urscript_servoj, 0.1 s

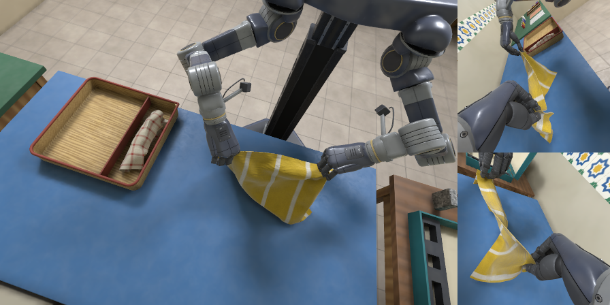R joints 51 71 -56 90 79 -85 -18, 535 -217 228, 2 0 -100, 68 73 1, 0, tips 16 38 125, 21 51 126, 5 46 125, -13 47 122, -27 49 109. L joints 37 68 -57 100 83 -89 -17, 457 74 229, 0 0 -100, -33 95 0, 0, tips 14 -36 125, 21 -50 125, 4 -48 126, -13 -47 122, -28 -49 109. Torso joints 541. Base. Camera 814 -169 817, -45 -7 -89, -32 94 9
servoj([0.8896, 1.2351, -0.9811, 1.5654, 1.3751, -1.4909, -0.3136]) # right
rq_move(255) # right
set_thumb([0.016, 0.038, 0.125]) # right
set_index([0.021, 0.051, 0.126]) # right
set_middle([0.005, 0.046, 0.125]) # right
set_ring([-0.013, 0.047, 0.122]) # right
set_little([-0.027, 0.049, 0.109]) # right
servoj([0.6418, 1.1953, -0.9883, 1.7474, 1.4430, -1.5528, -0.2909]) # left
rq_move(255) # left
set_thumb([0.014, -0.036, 0.125]) # left
set_index([0.021, -0.050, 0.125]) # left
set_middle([0.004, -0.048, 0.126]) # left
set_ring([-0.013, -0.047, 0.122]) # left
set_little([-0.028, -0.049, 0.109]) # left
set_torso([0.541])
set_base([0.000, 0.000, 0.0000])

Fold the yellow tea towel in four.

servoj([0.9381, 1.2674, -0.9382, 1.7014, 1.4388, -1.5766, -0.2039]) # right
set_thumb([0.017, 0.056, 0.119]) # right
set_index([0.020, 0.040, 0.122]) # right
set_middle([0.004, 0.043, 0.123]) # right
servoj([0.6651, 1.2441, -0.9256, 1.7690, 1.5543, -1.6299, -0.3244]) # left
set_thumb([0.016, -0.053, 0.119]) # left
set_index([0.020, -0.042, 0.122]) # left
set_middle([0.005, -0.043, 0.123]) # left
set_ring([-0.013, -0.048, 0.122]) # left
